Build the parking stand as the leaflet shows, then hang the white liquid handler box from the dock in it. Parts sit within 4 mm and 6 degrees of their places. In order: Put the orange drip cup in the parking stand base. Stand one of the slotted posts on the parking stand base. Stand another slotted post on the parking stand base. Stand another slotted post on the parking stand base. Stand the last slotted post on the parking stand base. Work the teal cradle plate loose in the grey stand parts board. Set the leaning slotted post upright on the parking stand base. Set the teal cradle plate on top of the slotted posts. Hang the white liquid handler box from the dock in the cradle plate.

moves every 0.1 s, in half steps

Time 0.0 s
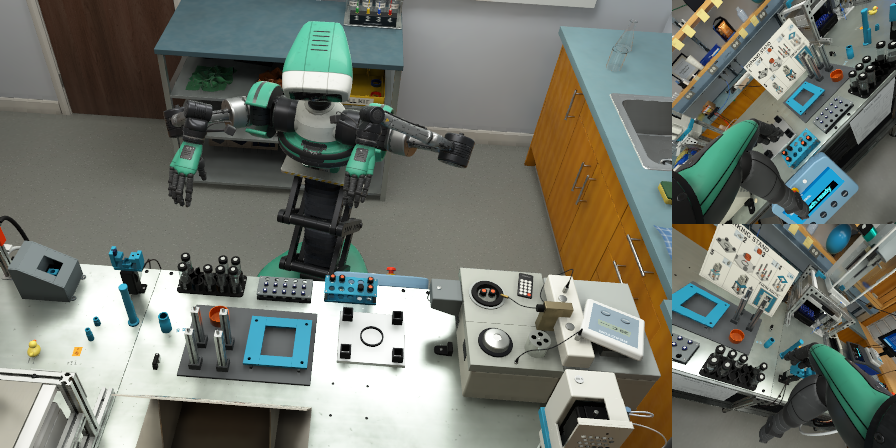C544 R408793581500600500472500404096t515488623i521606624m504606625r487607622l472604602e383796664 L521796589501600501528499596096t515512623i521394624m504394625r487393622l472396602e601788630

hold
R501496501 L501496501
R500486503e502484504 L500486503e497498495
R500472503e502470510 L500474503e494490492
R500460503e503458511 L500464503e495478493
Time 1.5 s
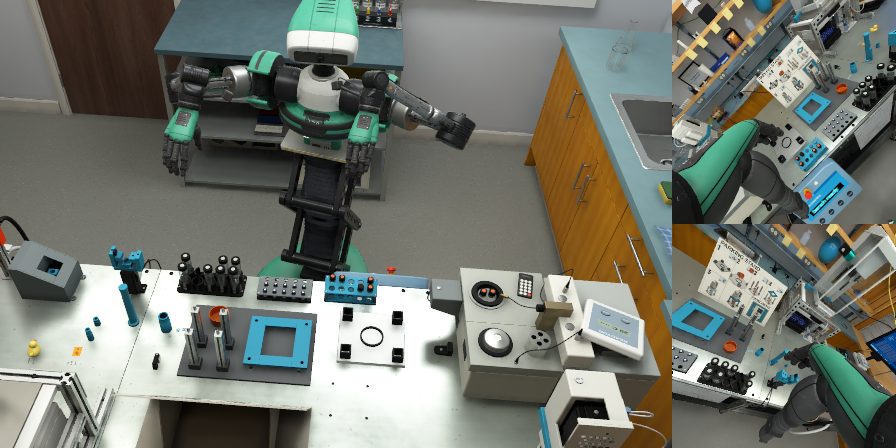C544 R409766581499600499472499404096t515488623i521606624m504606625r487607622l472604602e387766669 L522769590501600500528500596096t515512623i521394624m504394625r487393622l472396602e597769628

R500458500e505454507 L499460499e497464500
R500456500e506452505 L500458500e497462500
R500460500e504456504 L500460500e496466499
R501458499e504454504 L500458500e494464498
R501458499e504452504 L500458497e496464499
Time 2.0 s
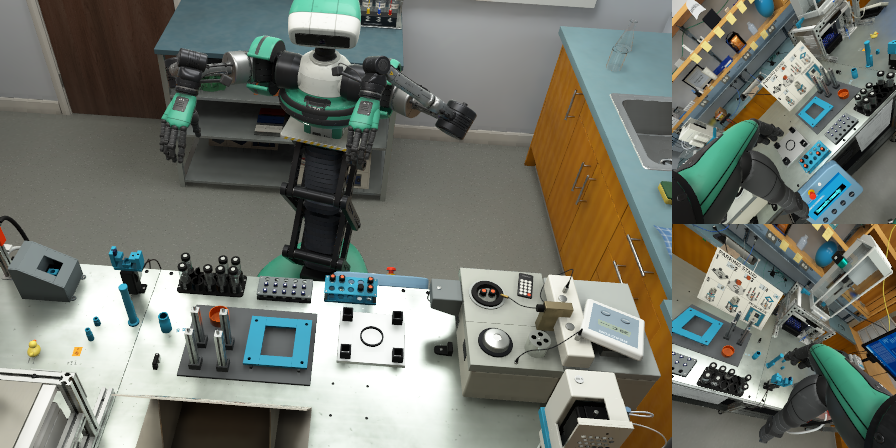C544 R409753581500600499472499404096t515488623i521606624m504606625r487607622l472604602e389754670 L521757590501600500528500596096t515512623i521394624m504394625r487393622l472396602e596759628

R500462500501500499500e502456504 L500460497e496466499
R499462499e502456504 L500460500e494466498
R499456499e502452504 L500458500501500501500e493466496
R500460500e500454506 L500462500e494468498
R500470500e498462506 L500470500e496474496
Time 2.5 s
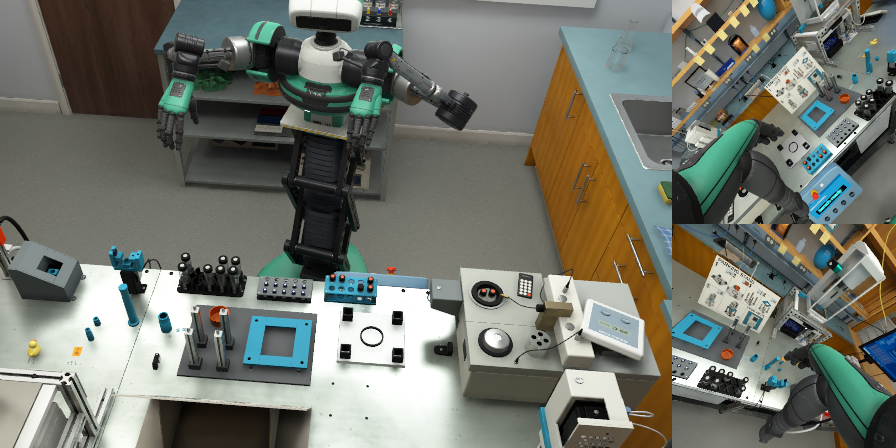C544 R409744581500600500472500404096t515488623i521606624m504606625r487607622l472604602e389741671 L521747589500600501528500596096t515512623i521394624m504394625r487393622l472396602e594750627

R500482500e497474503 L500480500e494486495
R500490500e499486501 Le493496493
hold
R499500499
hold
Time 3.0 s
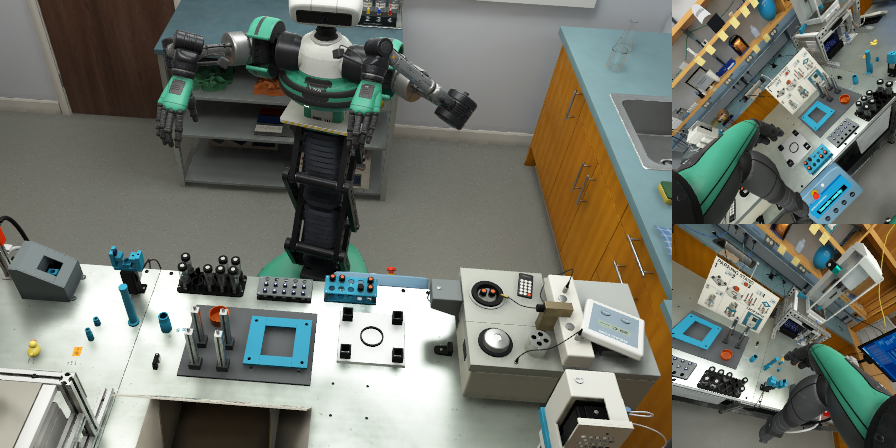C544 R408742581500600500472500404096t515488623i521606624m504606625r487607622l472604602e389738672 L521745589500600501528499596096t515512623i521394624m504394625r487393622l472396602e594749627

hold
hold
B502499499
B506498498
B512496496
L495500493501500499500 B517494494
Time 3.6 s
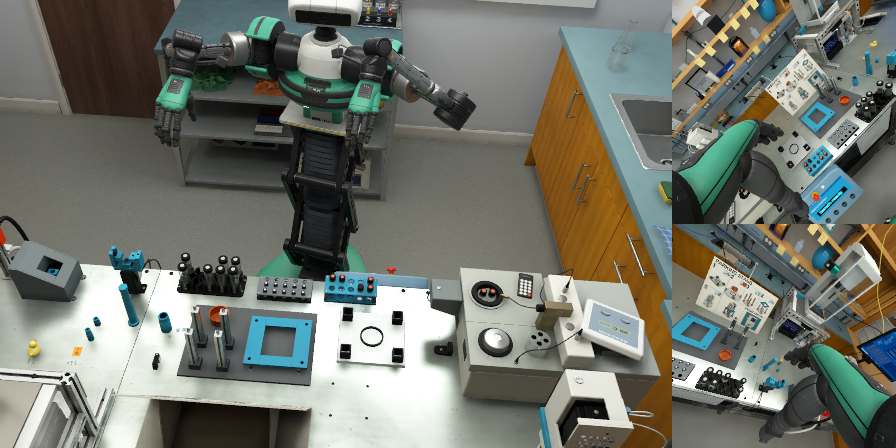C544 R407741580500600499471499404096t515488623i521606624m504606625r487607622l472604602e387738670 L520744588500600500529500596096t515512623i521394624m504394625r487393622l472396602e592749624

L494500492 B522492492
B526490491
B530489490
B534488488
B536486487
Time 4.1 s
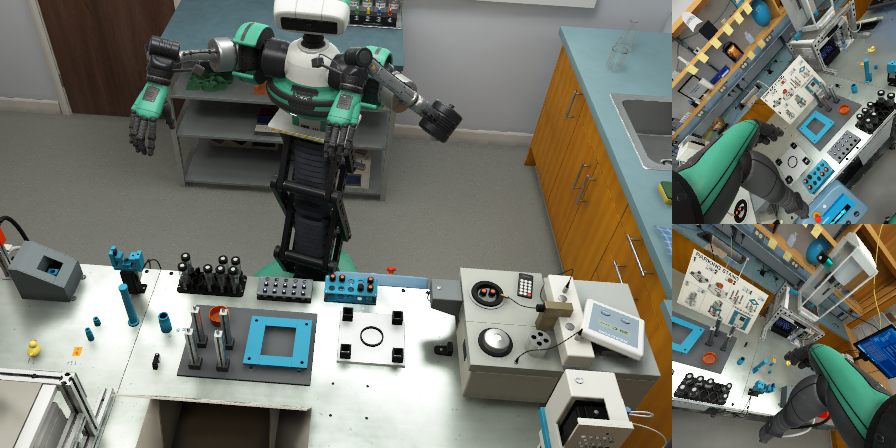C544 R392741570500600499468500405096t515488623i521606624m504606625r487607622l472604602e377738662 L506744574501600501532499595096t515512623i521394624m504394625r487393622l472396602e579748608

B538485487
B539485486
B540485485
B540485486
B539486487
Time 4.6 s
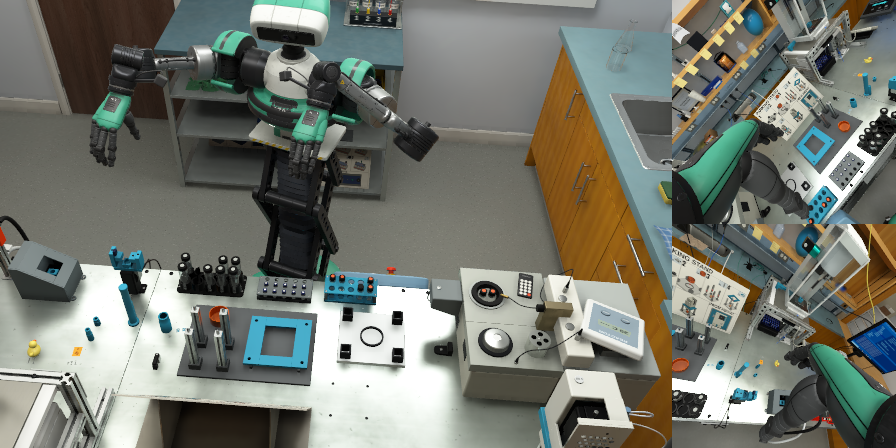C544 R371741558500600500463500407096t515488623i521606624m504606625r487607622l472604602e361738650 L485744555501600501537499593096t515512623i521394624m504394625r487393622l472396602e560748586

B536487487
B534488488
B531489489
B527490490
B523491492
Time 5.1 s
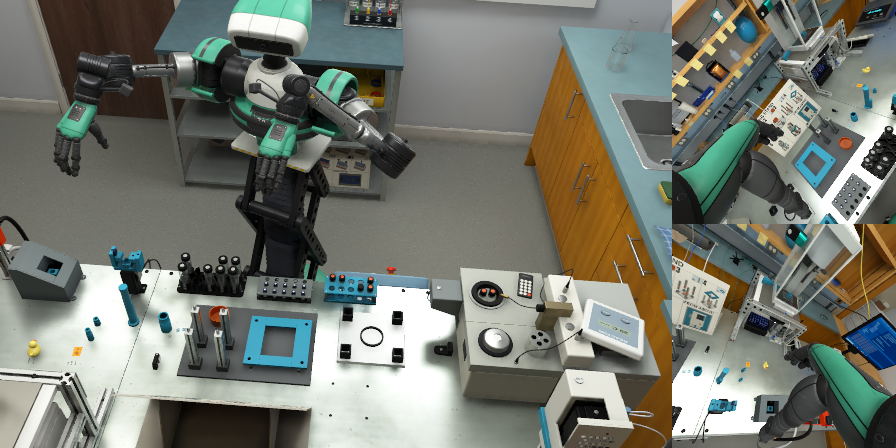C544 R354742548500600500459500409096t515488623i521606624m504606625r487607622l472604602e348738641 L467744541501600501541499591096t515512623i521394624m504394625r487393622l472396602e544748568

B518493494
B513495496
R506496505 B507498497
hold
hold
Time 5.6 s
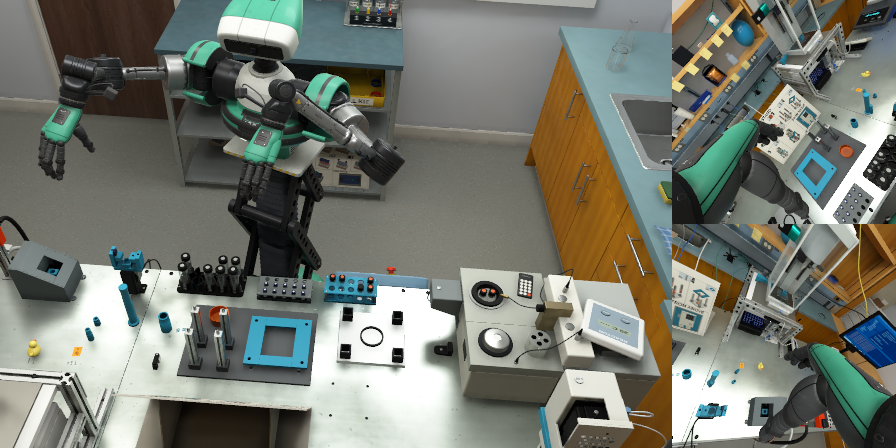C544 R348742545500600500458500409096t515488623i521606624m504606625r487607622l472604602e343738638 L461744536501600501542499591096t515512623i521394624m504394625r487393622l472396602e538748562

hold
hold
hold
hold
hold
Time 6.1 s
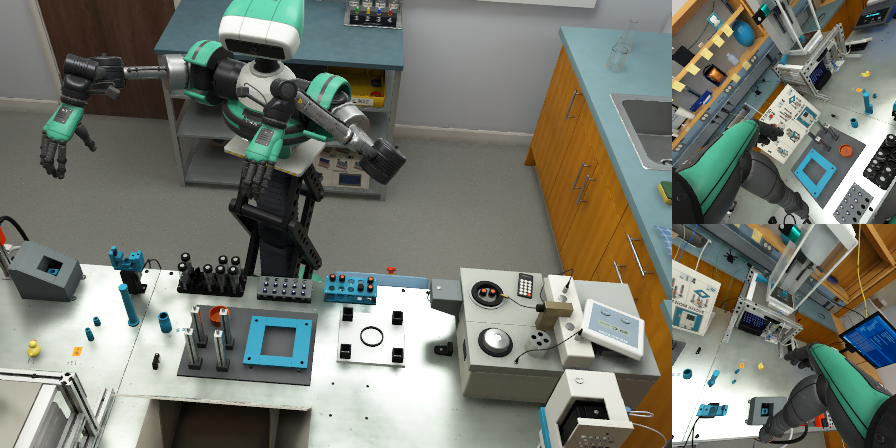C544 R348741545500600500458500409096t515488623i521606624m504606625r487607622l472604602e343738639 L461744537501600501542499591096t515512623i521394624m504394625r487393622l472396602e538748563

hold
hold
hold
hold
Li499500500m500513500r500505501
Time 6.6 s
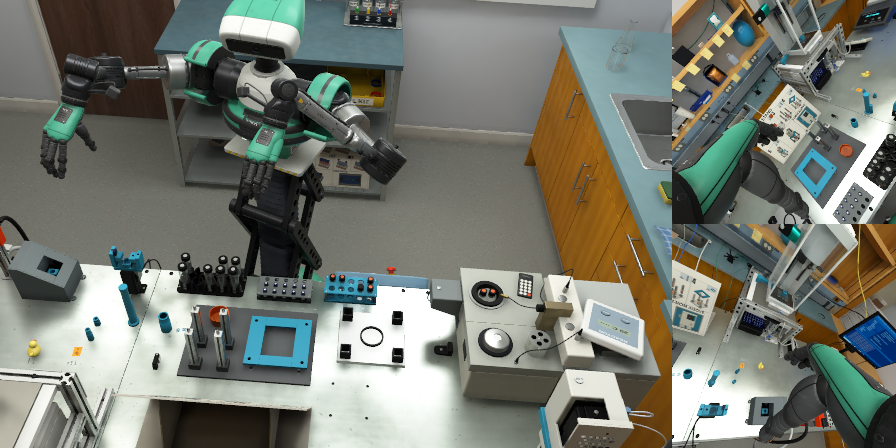C544 R349741546500600499458500409096t515488623i521606624m504606625r487607622l472604602e343738639 L461744537501600501542499591096t515512623i521394624m504394625r487393622l472396602e538748563

Li497500500m500539491r500528499l501515506
Li495500500m501555468r501559478l505546502
Li495500500m502544454r502557452l507562477
Lm502520462r503531449l505544453
Ll502515462
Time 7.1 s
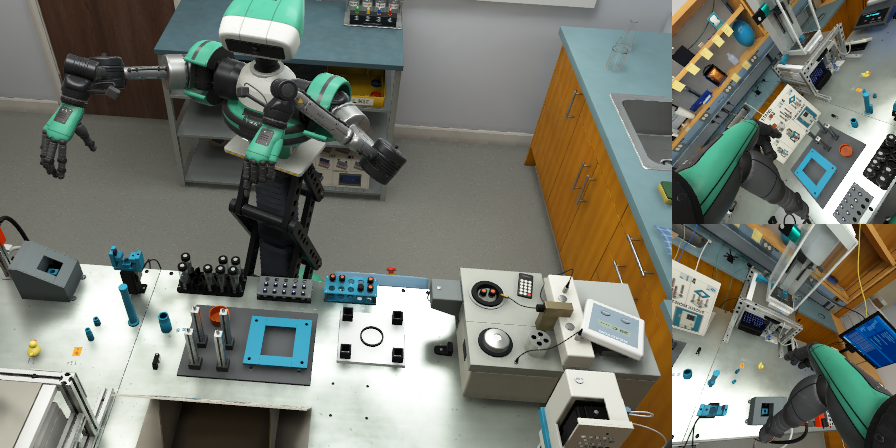C544 R349741546500600500458500409096t515488623i521606624m504606625r487607622l472604602e343738639 L461744537501600501542499591072t515512623i515395624m506456580r490460577l478461580e538748563

Ll500499480
Ll500499494
Ll501500497
hold
L497508500500498500500t500495502i500510502
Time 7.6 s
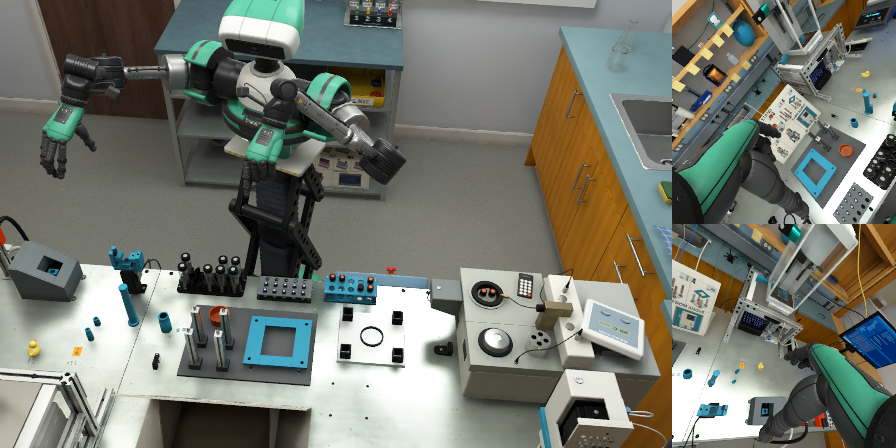C544 R348741545500600500458500409096t515488623i521606624m504606625r487607622l472604602e343738639 L461744537501600501542499591071t515512623i515395624m506456575r490460567l479461560e538748563

L489522498500496500500t500489502e509494505
L477540496500492500500t500492501i500508501e507496504
L467560492500488500500t500495500i500503500
L457578491500486500500t500497500
L451592489499484501500t500491501i501510501m500500498r500499498l500500499
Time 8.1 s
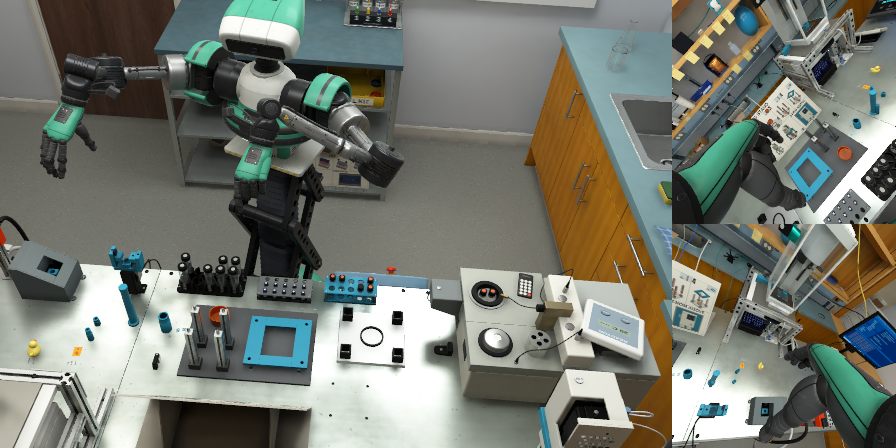C544 R349741546500600499458500409096t515488623i521606624m504606625r487607622l472604602e343738638 L453760535501600501533499594054t515501625i515406626m506456575r490460567l479461560e537750562

L448596489499484501500t500499500i500501500m500500499r500499499
L448598489500482500500t500493500i500507500m500500499
L448598489499482499500t500503499i500495499m500500501r500500501
L448598489497482500500
L450598487499484501500l500500501e460534491
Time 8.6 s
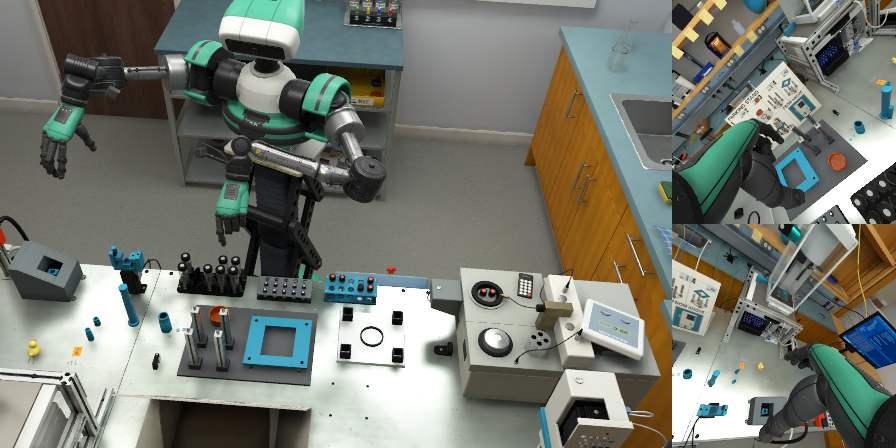C544 R349741546500600500458500409096t515488623i521606624m504606625r487607622l472604602e343738638 L439786532500600501517499598052t515499624i515407625m506456574r490460566l478461559e527760558

L452598487499484501500e456532493
L458600487497484500500e459534495
L465604485497488500500l501500500
L475606483500492500500
L483608483500494500500
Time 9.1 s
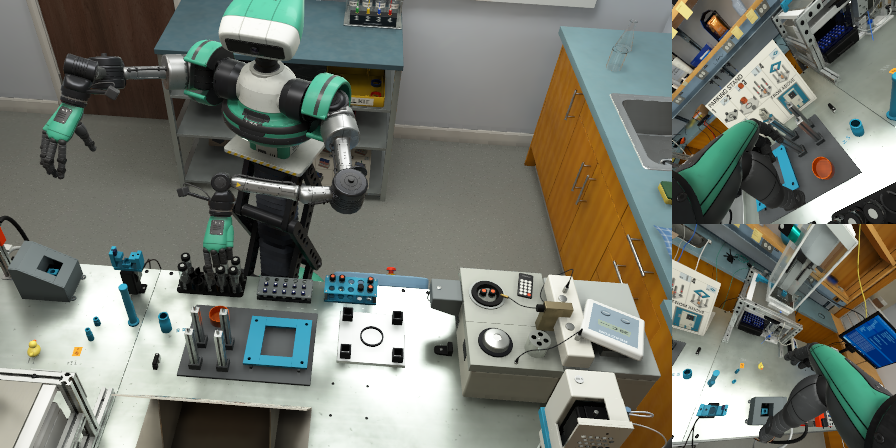C544 R348741546500600500458500409096t515488623i521606624m504606625r487607622l472604602e343738639 L429814528501600501506499600054t515500624i515406625m506456574r490460566l479461560e517770557

L492608482
L498608482
L502602480
L502590483
L501570487
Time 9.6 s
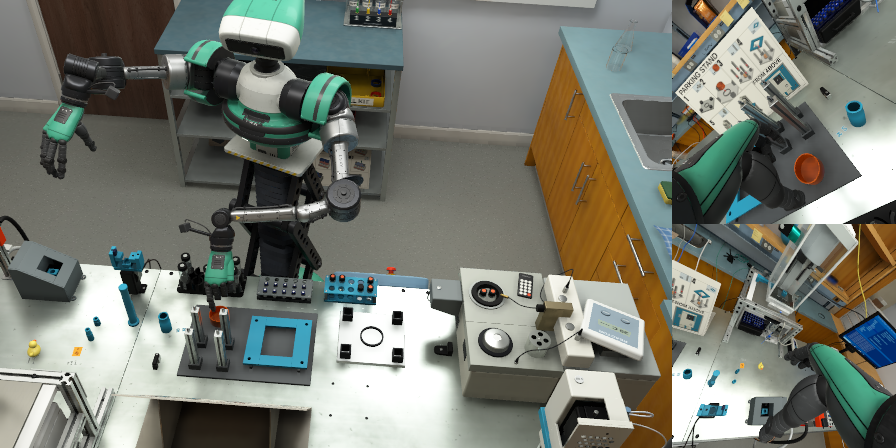C544 R349741545500600500458500409096t515488623i521606624m504606625r487607622l472604602e343738639 L428841523501600501505499600054t515500624i515406625m506456574r490460566l479461560e514781560

L501552490
L502532491
L501518496
L501508499
L500502500
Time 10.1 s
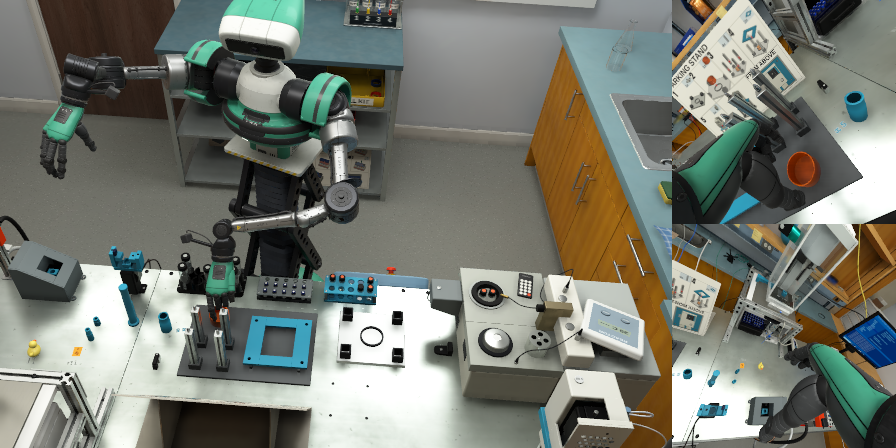C544 R349741546500600500458500409096t515488623i521606624m504606625r487607622l472604602e343738639 L428847522500600500505500600054t515500624i515406625m506456574r490460566l479461560e513785562

hold
hold
L500512500t500494500i500506500
L500526500
L499542501t500494500i500506500
L499548501499500501500t500495500i500506500
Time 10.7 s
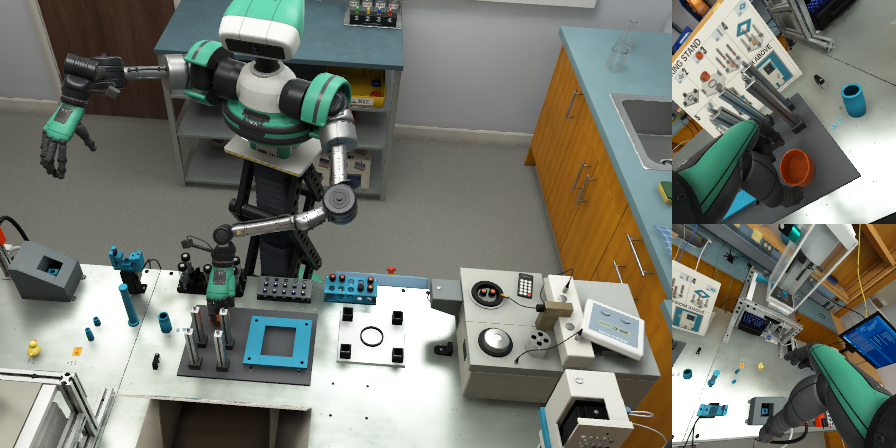C544 R349741546500600500458500409096t515488623i521606624m504606625r487607622l472604602e343738639 L428854522500600500505500600044t515494624i515413625m506456574r490460566l479461560e512787563

L499540501t500495500i500506500e492510503
L499526501t500495500i500506500
L500512500t500496500i500505500
L500504500t500496500i500505500
Lt500501500i500501500
Lt500496500i500505500m500500499r500500499l500500499
Lt500490499i500509499m500500497r500500497l500500497
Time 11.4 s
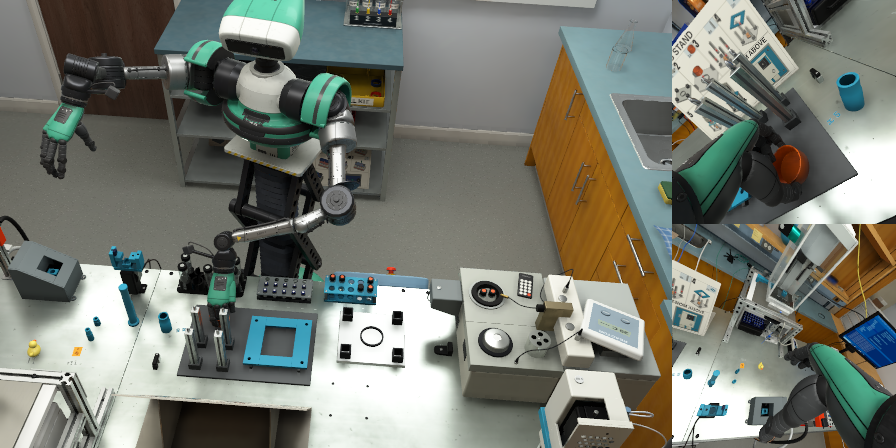C544 R349741546500600500458500409096t515488623i521606624m504606625r487607622l472604602e343738638 L428859522500600500505500600035t515489624i515421625m506456574r490460566l479461560e511789563

Lt501487499i501512499
Lm500500497r500500497l501500497
Lt501486498i502514498m500500497r500500497
L500496500t501486499i501514498m500500497r500500497l501499498
L500484500m500500497r500500497l500499498
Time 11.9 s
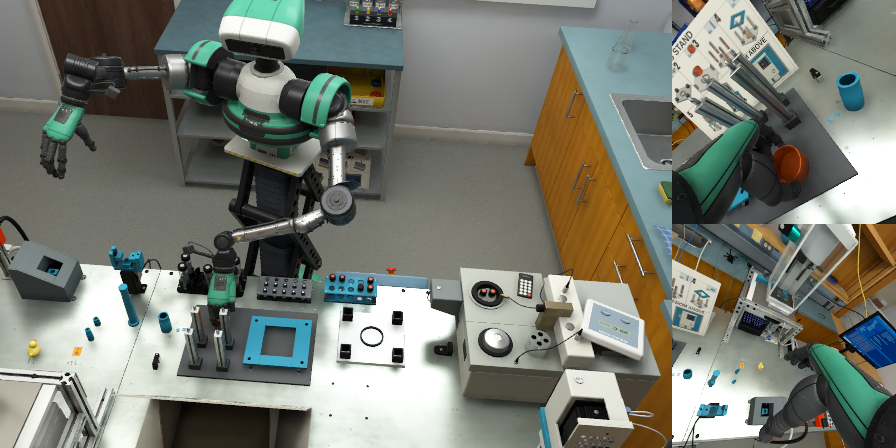C544 R349741546500600500458500409096t515488623i521606624m504606625r487607622l472604602e343738638 L428859522500600500505500600033t515487624i516422625m506456569r490460562l479461556e511789563

L500466500m500500497r500499497l500500498
L508444500m500500497r500499497l500500498
L521432497
L556450494m500500497r500499498l500499498
L589476491e583472506
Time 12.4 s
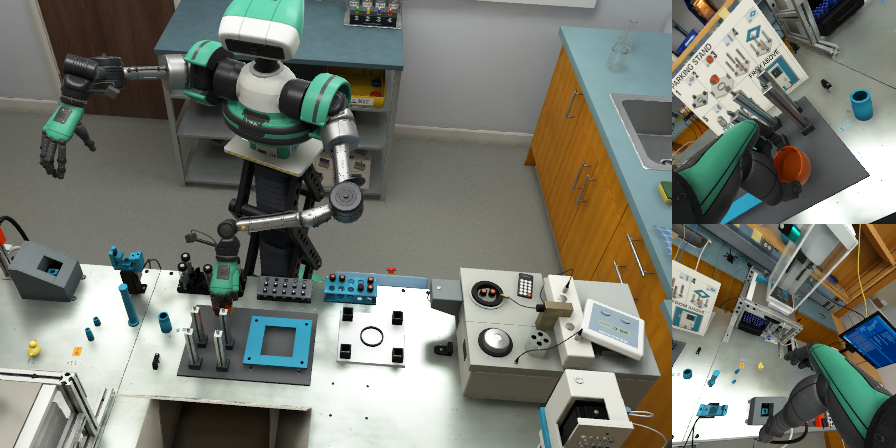C544 R348741546500600500458500409096t515488623i521606624m504606625r487607622l472604602e343738638 L433846522499600499505501600033t515487624i515422625m507456565r490459557l478460552e519784562

L607492488e593470516
L610496488t500486498m500499499r500499499l500499499e592470523
L610500488
L608502489
L608498489
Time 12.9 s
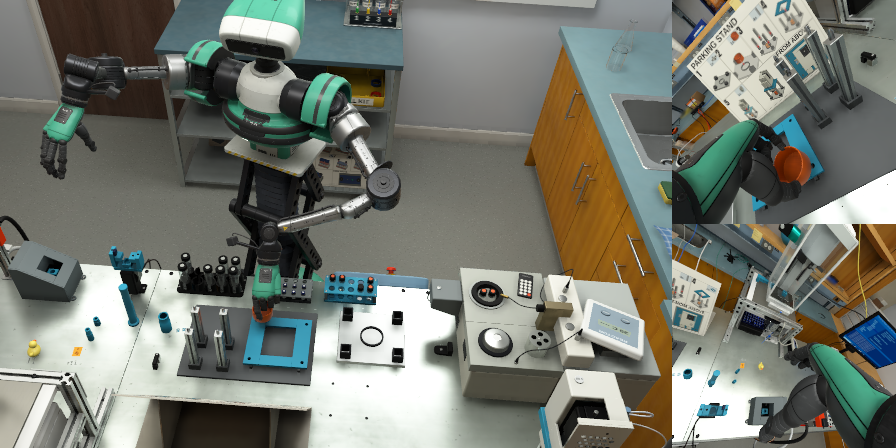C544 R349741545500600500458500409096t515488623i521606624m504606625r487607622l472604602e343738639 L460845519499600500505501600033t515487624i515422625m507455563r490458556l478458551e544776569

L610498488
L610500488
L608500487
L610498488
L610498488
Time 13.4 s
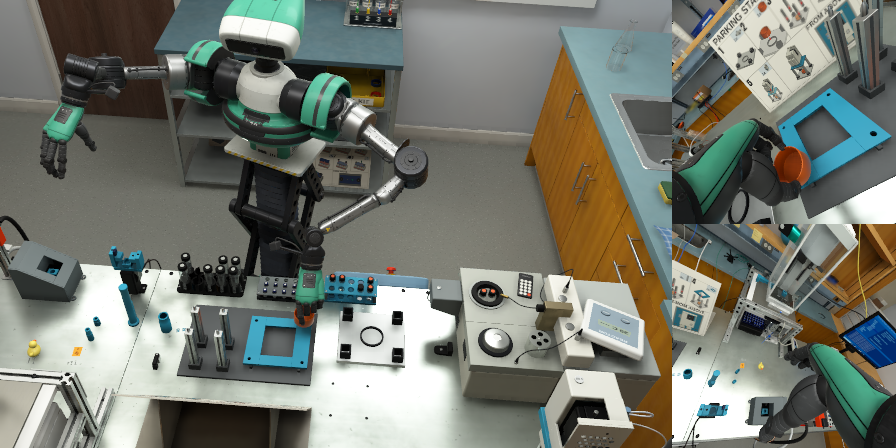C544 R349741546500600500458500409096t515488623i521606624m504606625r487607622l472604602e343738639 L489845515500600500506500600033t515487624i515422625m507455563r490458556l478458551e561766582

L608498489
L607498488
L607498488
L604500488
L593506492
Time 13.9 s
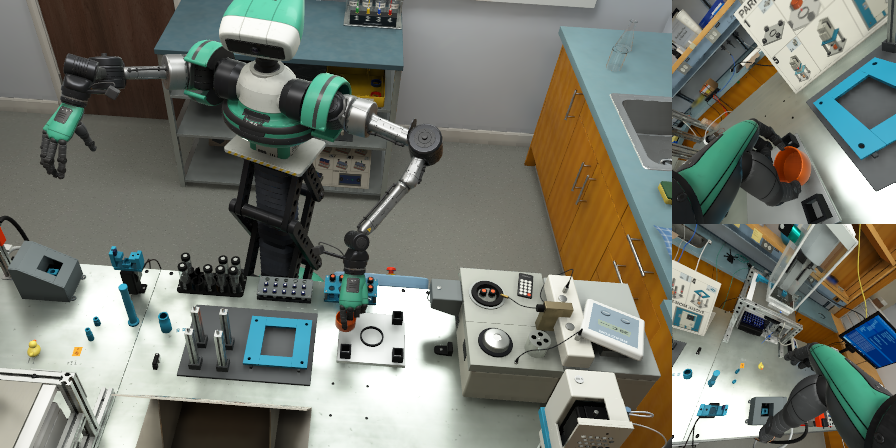C544 R349741546500600499458500409096t515488623i521606624m504606625r487607622l472604602e343738639 L520845512499600500506500600033t515487624i515422625m507455563r490458556l478458551e570756594

L578512494
L558516495
L542518498
L528516498
L520512499
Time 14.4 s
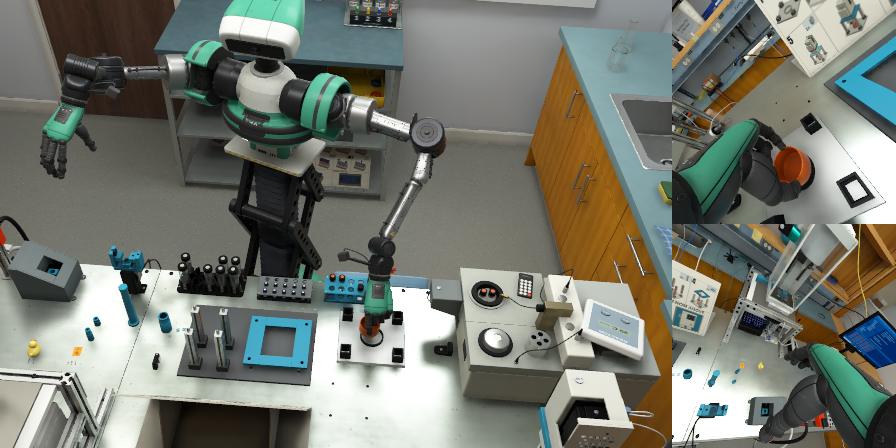C544 R349741545500600500458500409096t515488623i521606624m504606625r487607622l472604602e343738639 L535849510499600500505500600033t515487624i515422625m507455563r490458556l478458551e572754597

L511508499
L506506500
hold
hold
hold
L501506496501500499500
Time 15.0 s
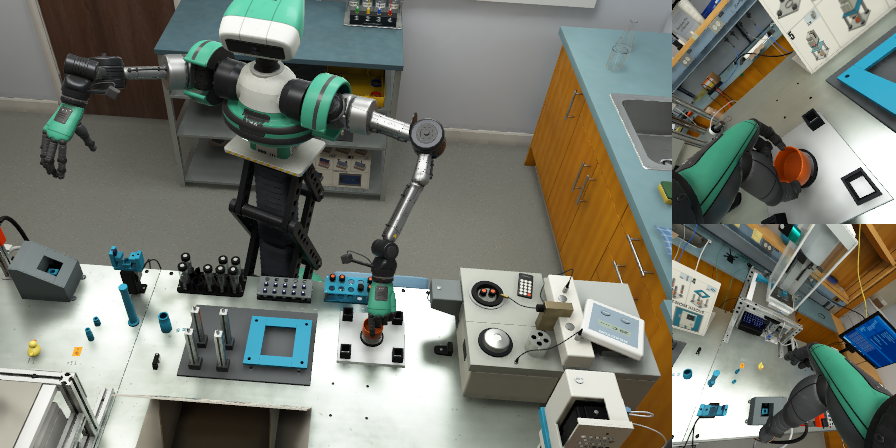C544 R349741546500600500458500409096t515488623i521606624m504606625r487607622l472604602e343738639 L537851510499600500505500600033t515487624i515422625m507455563r490458556l478458551e572754596

L502514494
L504520493501500499500
L502520494
L500518497
L500516500
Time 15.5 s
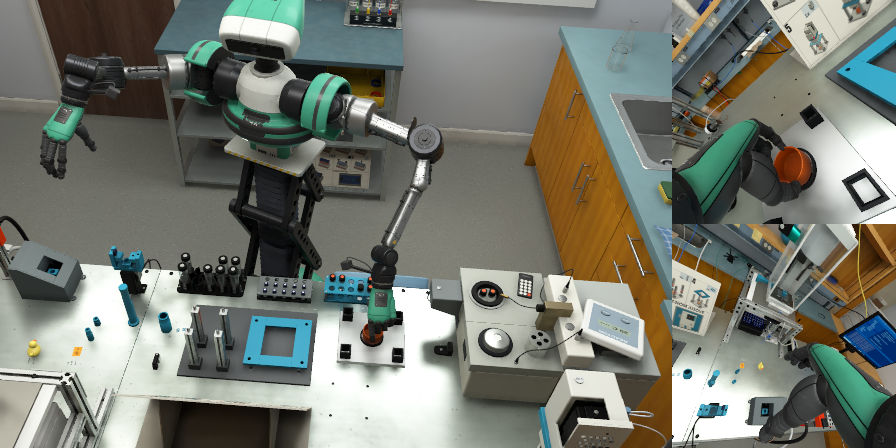C544 R349741545500600500458500409096t515488623i521606624m504606625r487607622l472604602e343738639 L537855509500600501506499600034t515487624i515422625m507455563r490458556l478458551e570757594

L503516500
L506516500
hold
L504514501
hold
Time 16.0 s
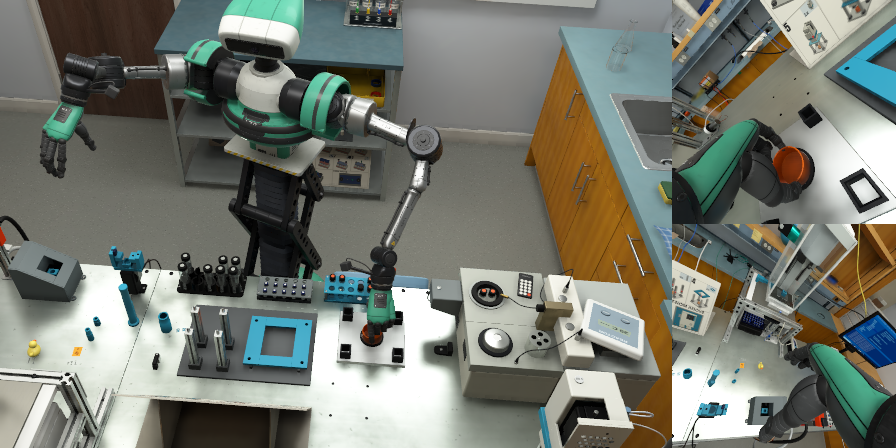C544 R348741546500600499458500409096t515488623i521606624m504606625r487607622l472604602e343738639 L537857509500600500505500600034t515488624i515423625m507455563r490458556l478458551e570758593

hold
L504504501
L503498503
L503500503
L503504503
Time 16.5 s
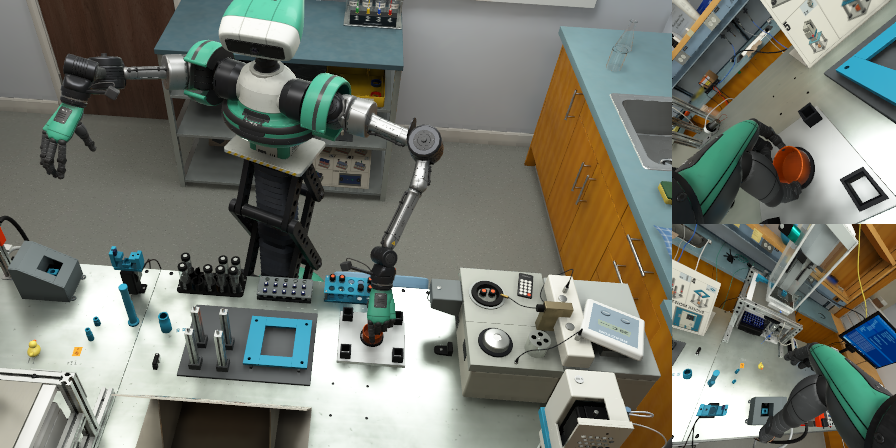C544 R348741545500600500458500409096t515488623i521606624m504606625r487607622l472604602e343738638 L537857509500600501505499600034t515488624i515423625m507455563r490458556l478458551e570757594

L501506501
L501508501
L501508501
L501508501
hold
hold
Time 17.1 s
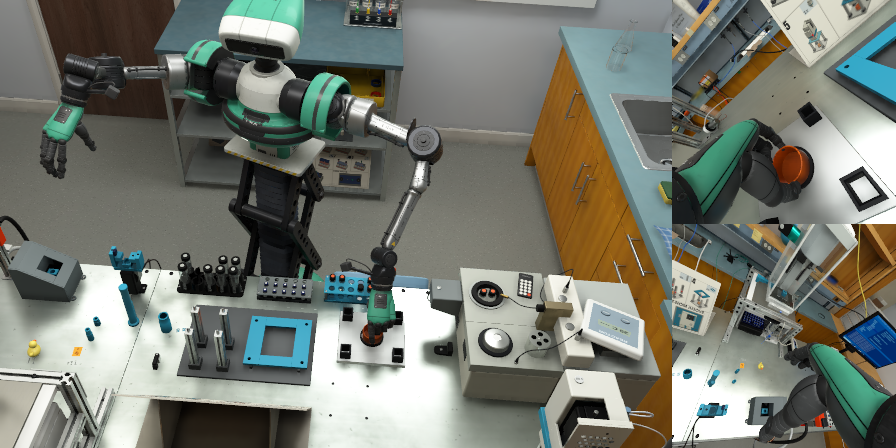C544 R348741546500600499458500409096t515488623i521606624m504606625r487607622l472604602e343738639 L537857509500600501505499600034t515488624i515422625m507455563r490458556l478458551e570758593

L503500500
L503496500
hold
L503502500
L503506500
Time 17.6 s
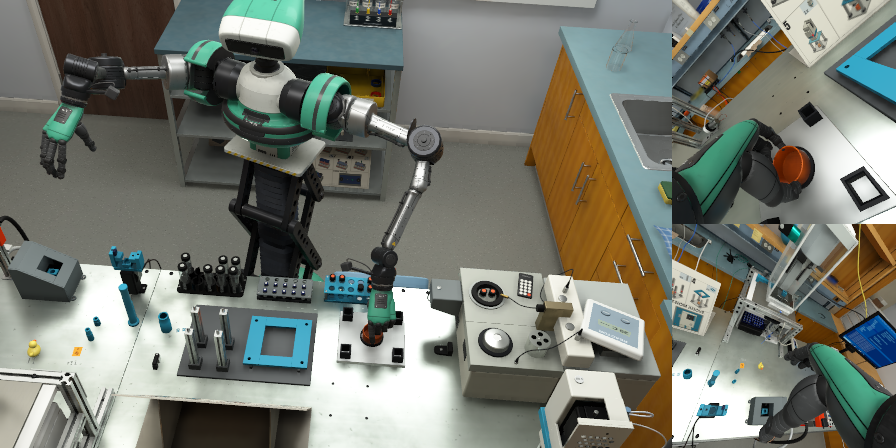C544 R348741546500600500458500409096t515488623i521606624m504606625r487607622l472604602e343738639 L537857509500600501505499600034t515488624i515422625m507455563r490458556l478458551e570757593

L503508500
L503508500
hold
hold
L504500498
L504496498
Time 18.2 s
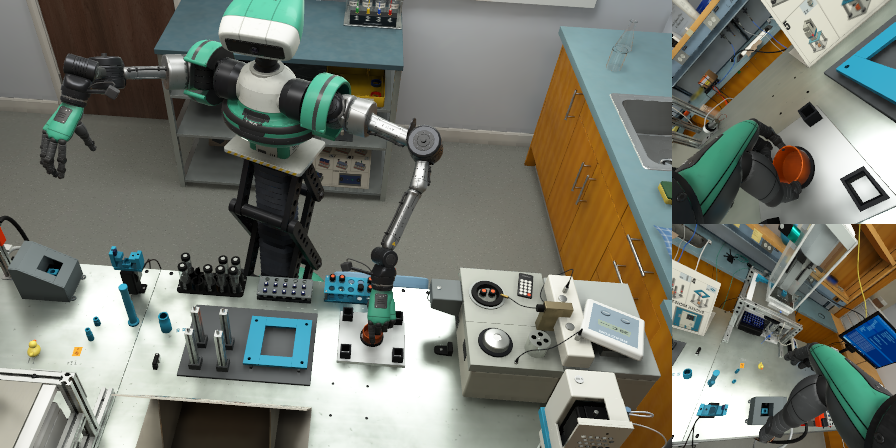C544 R348741546500600499458500409096t515488623i521606624m504606625r487607622l472604602e343738639 L537857509500600501505499600034t516488624i515422625m507455563r490458556l478458551e570757593

L505498497
L504502498
L504506498
L504510498
hold
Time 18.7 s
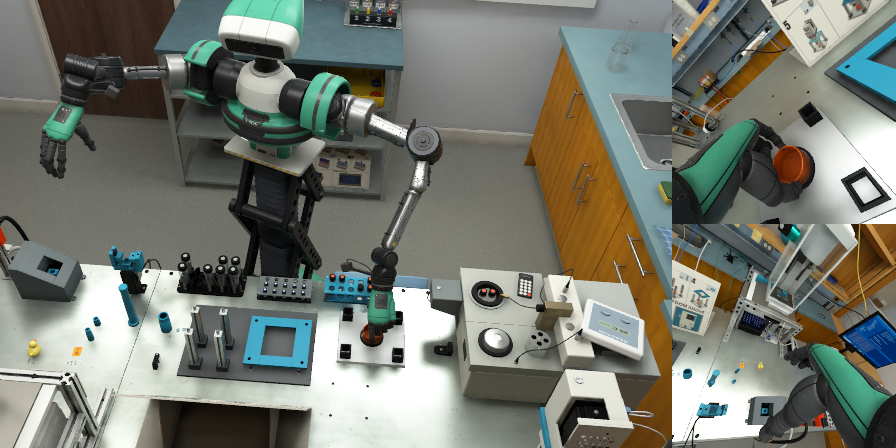C544 R348741546500600499458500409096t515488623i521606624m504606625r487607622l472604602e343738639 L537857509500600501505499600034t516488624i515423625m507455563r490458556l478458551e570758593

hold
hold
L506500500t498486499r499499500
L506496502
hold
L504504501
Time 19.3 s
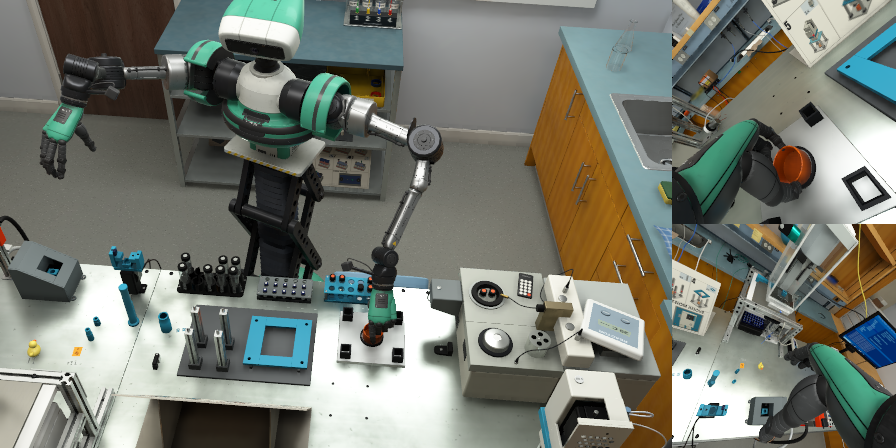C544 R348741545500600500458500409096t515488623i521606624m504606625r487607622l472604602e343738639 L538857509500600501505499600034t516488624i515423625m507455563r490457556l478458551e570757594

L504508501
L504510501
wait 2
Lt499489499i501510499
Lt499496500i500503500
Lt500501500i500499500
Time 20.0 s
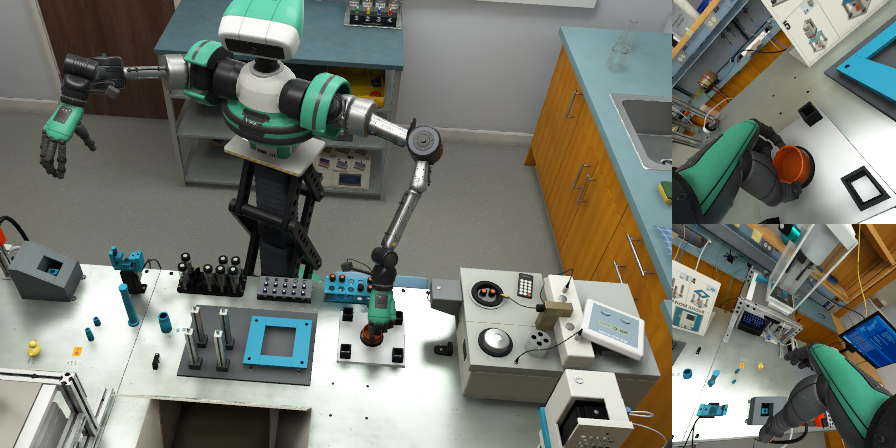C544 R348741546500600499458500409096t515488623i521606624m504606625r487607622l472604602e343738639 L538858509500600501505499600035t515488624i516421625m507455563r489457556l478458551e570757593

Lt500501500i500499500
L503502500t500502500i500499500
Lt500503500i500499500
Lt500505500i500494500m500500502r500501501l500501501
Li500493500m500501506r500500503
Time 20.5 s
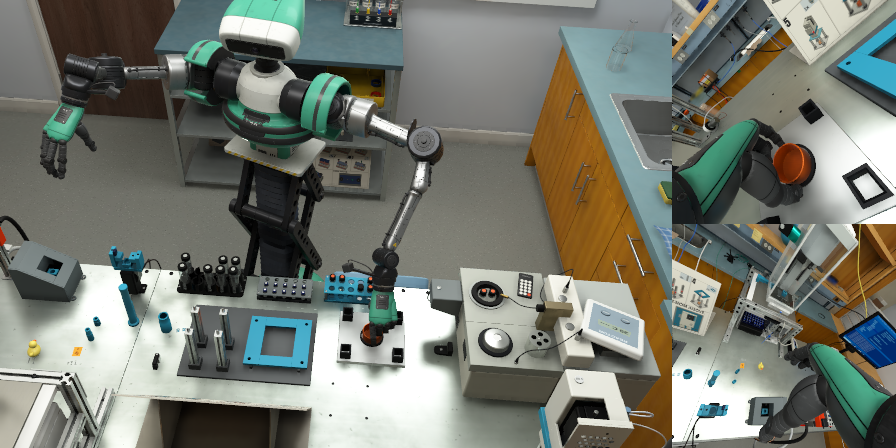C544 R349741545500600500458500409096t515488623i521606624m504606625r487607622l472604602e343738638 L538858509500600501505499600040t515492624i516418625m507455563r490457556l478458551e570758593

Lt500502500m500502507r500501504l501502505
Lm500501507r501503505l501501503
L500496500m500500505r501503504l501501506
L500484500m500499504r500502503
L500464500r500500502
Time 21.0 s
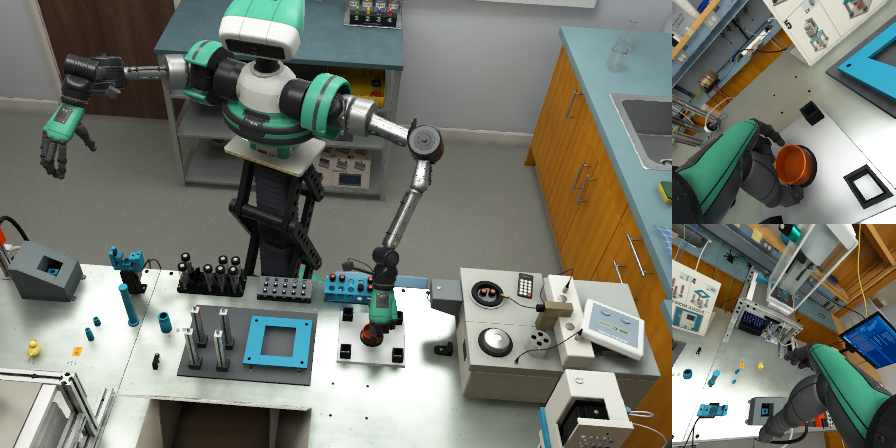C544 R349741545500600500458500409096t515488623i521606624m504606625r487607622l472604602e343738638 L538856509500600501505499600044t515494624i516413625m507456574r490461563l479461558e570757594

L499440501r500500502l500500502
L494420500
Re500498500 L473416497r500499501e510482522
L444422493r500499501
L417442491
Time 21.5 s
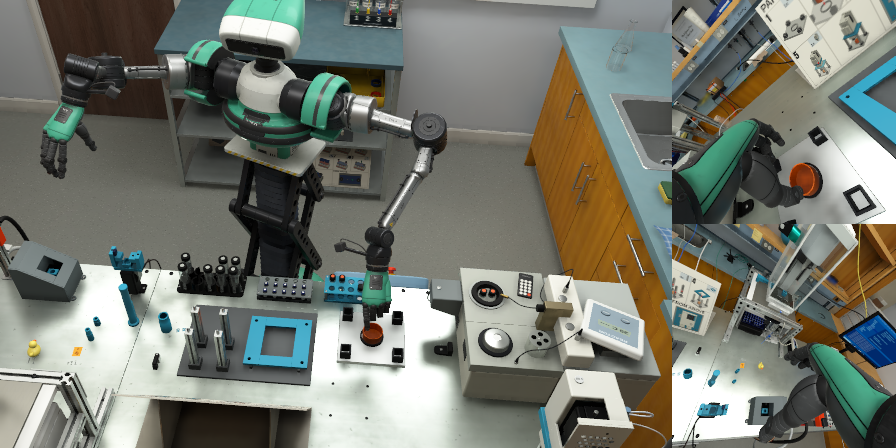C544 R349741546500600500458500409096t515488623i521606624m504606625r487607622l472604602e343738639 L532837508500600500506500600044t515494624i516413625m506456574r490460565l478461560e573752599

L400462489
L391470484
L390472485
L393472488
L393472488
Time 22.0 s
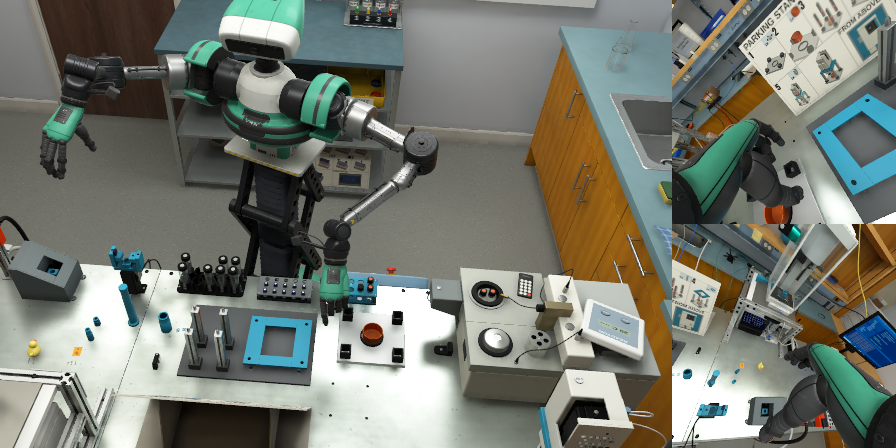C544 R349741545500600500458500409096t515488623i521606624m504606625r487607622l472604602e343738639 L502828505501600501506499600044t515494624i516413625m506456574r490460566l478461560e566759587

L393472488
L392472487e446524441
L393470485e436522440
L392470487e430522443
L393474488499500501500e426520448
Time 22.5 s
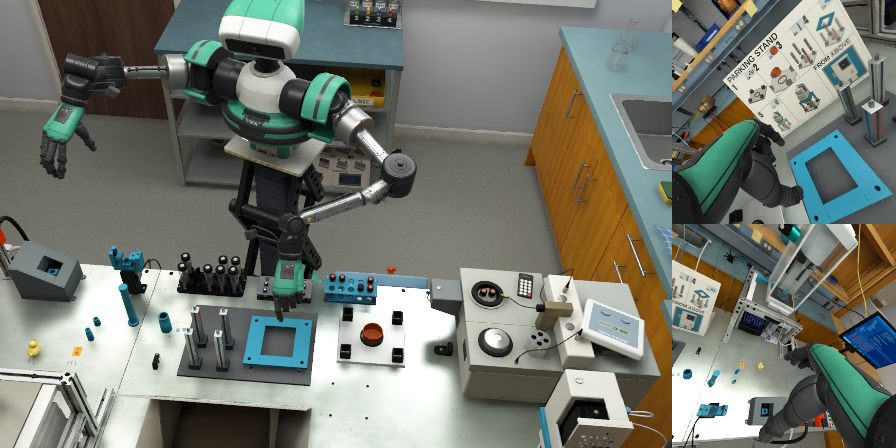C544 R349741545500600500458500409096t515488623i521606624m504606625r487607622l472604602e343737639 L473820501501600501506499600044t515494624i516413625m506456574r490460566l478461560e550767571

L393474488e421514451
L392480492
L392486495
L404500497
L418508502
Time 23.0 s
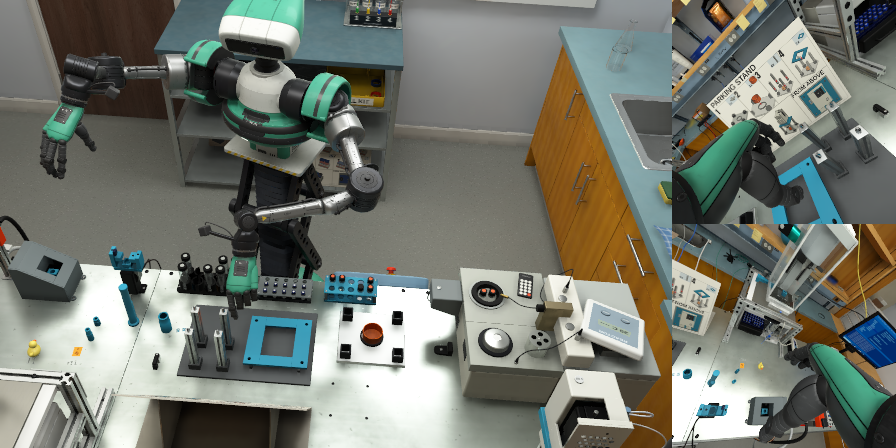C544 R348741545500600500458500409096t515488623i521606624m504606625r487607622l472604602e343737639 L445817499500600501506499600044t515494624i516413625m506456574r490460566l478461560e527770560

L439510502
L458508502
L476506503
L487504502
hold
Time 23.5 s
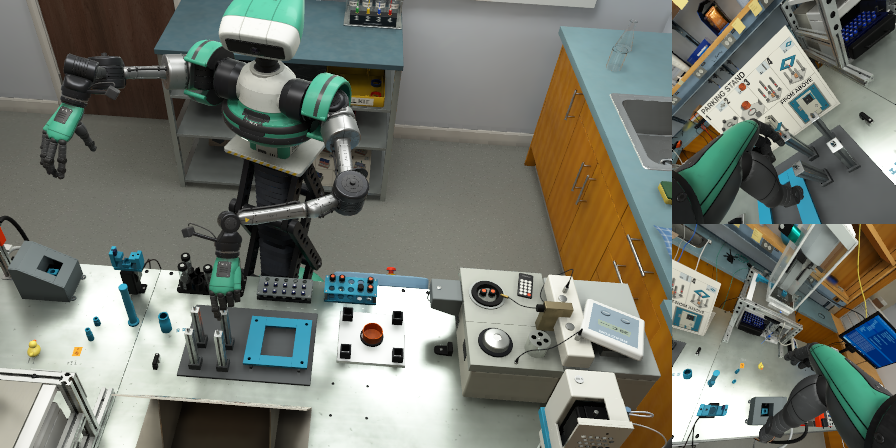C544 R349741546500600500458500409096t515488623i521606624m504606625r487607622l472604602e343737639 L437819500500600500506500600044t515494624i516413625m506456574r490460566l478461560e518772558

hold
hold
L500512500t500495500i500505500
L500526500
L499540501i499505500
L499546501499502499500t499496500i499505500e496510502
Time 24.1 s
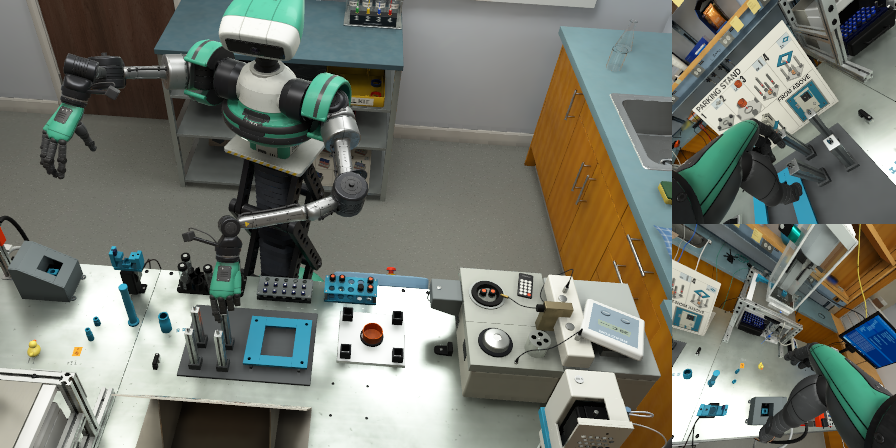C544 R349741546500600500458500409096t515488623i521606624m504606625r487607622l472604602e343737639 L437824500500600500506500600038t516490624i515418625m506456574r490460566l478461560e517774558

L499540501t500496500i500505500
L501526501i500505500
L501512501t500496500i500505500
Lt500496500i500505500
Lt500496500i500505500
